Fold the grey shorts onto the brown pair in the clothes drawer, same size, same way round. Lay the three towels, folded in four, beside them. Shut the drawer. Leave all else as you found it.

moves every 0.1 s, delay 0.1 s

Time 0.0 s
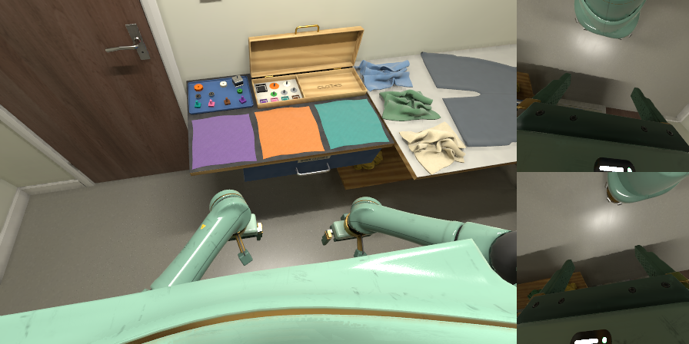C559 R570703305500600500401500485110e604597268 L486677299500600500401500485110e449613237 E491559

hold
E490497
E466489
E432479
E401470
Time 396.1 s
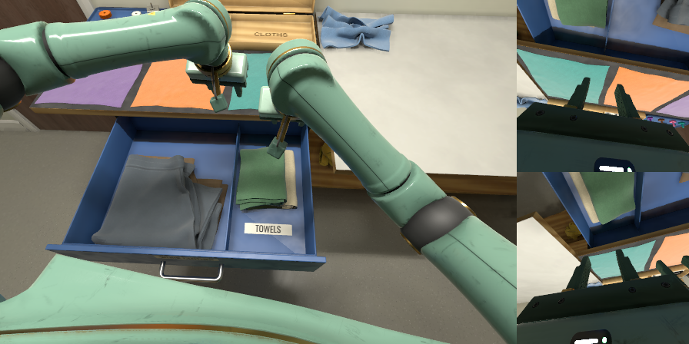C561 R517603344506588547401500512046e566586279 L481603365505590544401500512046e411552313 E511560

R498499540504501500500 L478500516506501499500
R498500541504501500500 L481501517506501500500
R497502542504501500500e492476516 L485502517506501500500
R498503540504500500500 L489503516505501499500
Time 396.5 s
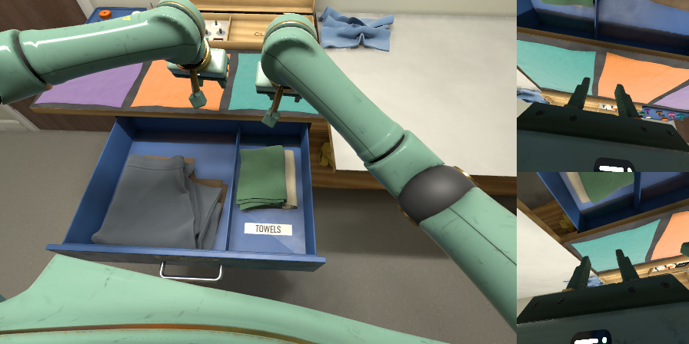C561 R516604363508586551401500514046e562576286 L472604373507586551401500514046e405554309 E511560

R499501525504500500500 L494502510
L498500503502500500500
L501499499
hold
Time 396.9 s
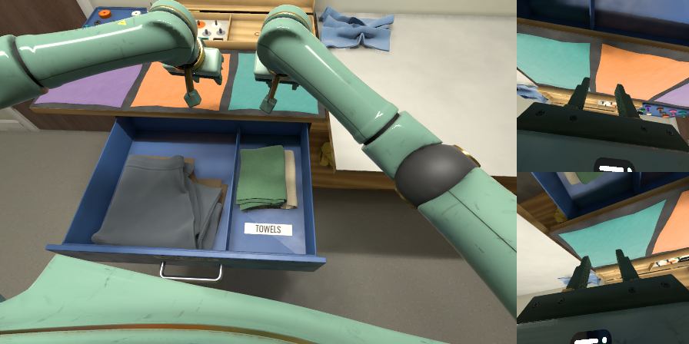C561 R516604369508584554401500514046e560573288 L471604375508584554401500514046e404554309 E511560

hold
hold
B500498500
B501490501
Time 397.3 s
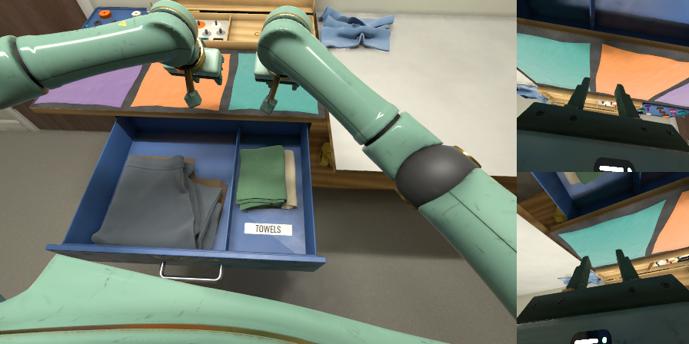C561 R516604369508584554401500514046e561573288 L471604375508584554401500514046e405554309 E511560

B503479502
B504469502
B504460503
B505450504
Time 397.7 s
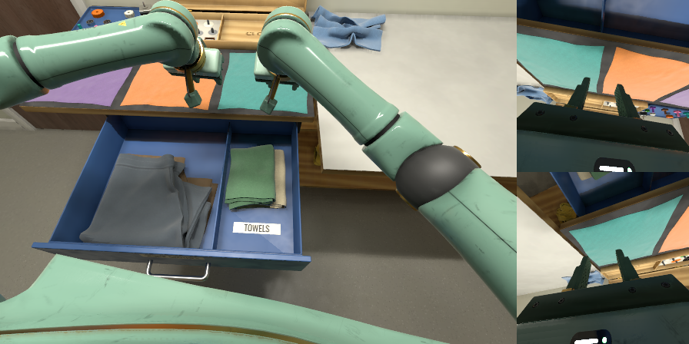C561 R516604369508584554401500514046e561573288 L471604375508584554401500514046e405554309 E511560

B507444505
R502500500 B508439505
B508435505
B507434505
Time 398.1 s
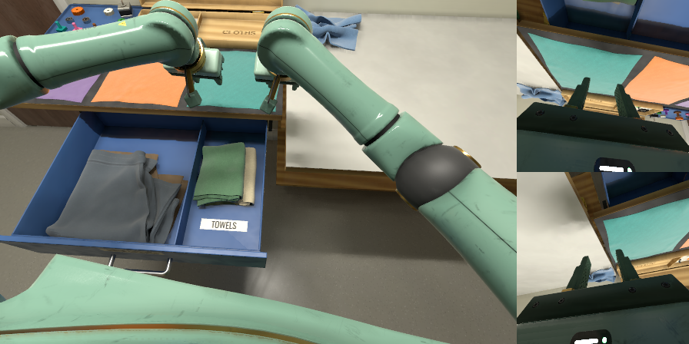C561 R516604369508584554401500514046e561573288 L471604375508584554401500514046e405554309 E511560

B507434505
B507437505
B507441505
B507447504
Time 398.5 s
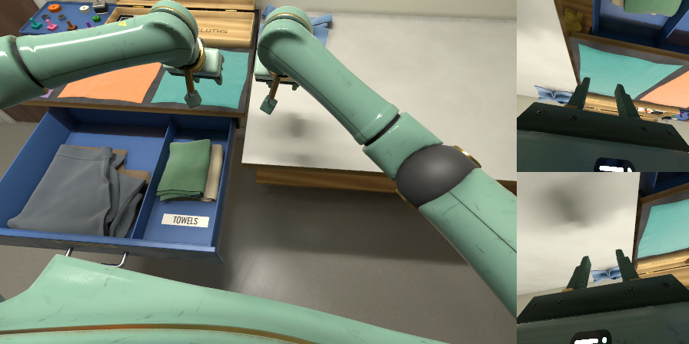C561 R516604369507584554401500514046e560573288 L471604375508584554401500514046e404554309 E511560

B506454503
B504463502
B503474502
B502485501
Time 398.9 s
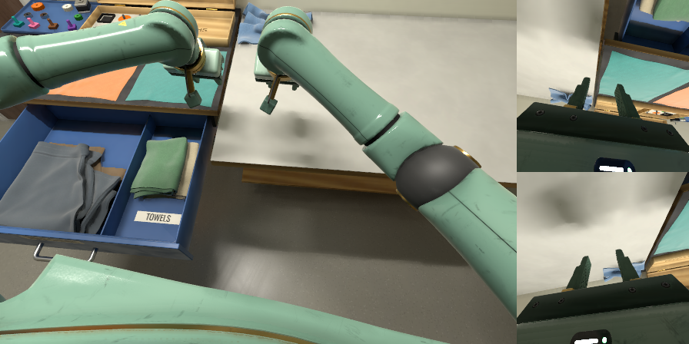C561 R516604369507584554401499514046e560573288 L470604375507584554401500514046e404554309 E511560

hold
B501499500
B503500500
B505500501
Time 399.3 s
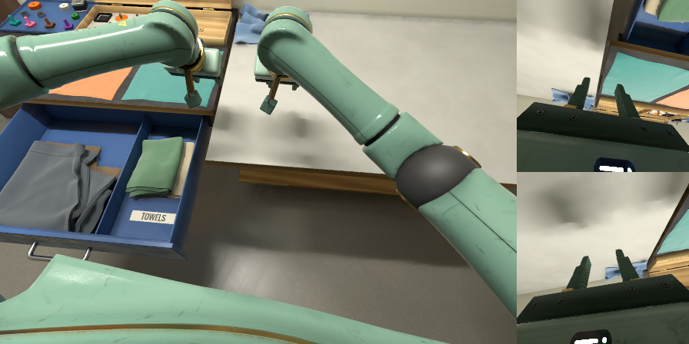C561 R516604369508584554401500514046e561573288 L471604375508584554401500514046e405554309 E511560

B507500501
B508499500
B510499500
B512499501
